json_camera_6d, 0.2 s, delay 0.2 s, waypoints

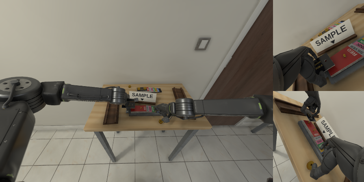R 135 150 542, -4 77 63, -45 -58 68, 32, tips 13 9 92, 12 70 93, 5 37 62, -9 34 55, -18 33 50. L -49 93 592, 15 76 64, 5 64 -77, 29, tips 13 -12 91, 13 -68 92, 6 -38 54, -8 -35 50, -17 -32 46. Base. Camera 506, 0 -77 -64
{"right": {"position": [0.135, 0.150, 0.542], "rotation": [-0.895, 0.258, -0.365, -0.445, -0.580, 0.682], "gripper": 0.032, "thumb": [0.013, 0.009, 0.092], "index": [0.012, 0.070, 0.093], "middle": [0.005, 0.037, 0.062], "ring": [-0.009, 0.034, 0.055], "little": [-0.018, 0.033, 0.050]}, "left": {"position": [-0.049, 0.093, 0.592], "rotation": [0.987, -0.147, -0.062, 0.047, 0.637, -0.770], "gripper": 0.029, "thumb": [0.013, -0.012, 0.091], "index": [0.013, -0.068, 0.092], "middle": [0.006, -0.038, 0.054], "ring": [-0.008, -0.035, 0.050], "little": [-0.017, -0.032, 0.046]}, "base": [0.000, 0.000, 0.000]}

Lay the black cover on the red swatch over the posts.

{"right": {"position": [0.151, 0.165, 0.541], "rotation": [-0.854, 0.329, -0.403, -0.521, -0.545, 0.657], "gripper": 0.034, "thumb": [0.013, 0.009, 0.092], "index": [0.012, 0.070, 0.093], "middle": [0.005, 0.037, 0.062], "ring": [-0.009, 0.034, 0.055], "little": [-0.018, 0.033, 0.049]}, "left": {"position": [0.009, 0.099, 0.587], "rotation": [0.988, -0.131, -0.078, 0.023, 0.637, -0.771], "gripper": 0.013, "thumb": [0.013, -0.017, 0.090], "index": [0.014, -0.062, 0.091], "middle": [0.006, -0.038, 0.054], "ring": [-0.008, -0.035, 0.049], "little": [-0.017, -0.033, 0.046]}, "base": [0.000, 0.000, 0.000]}
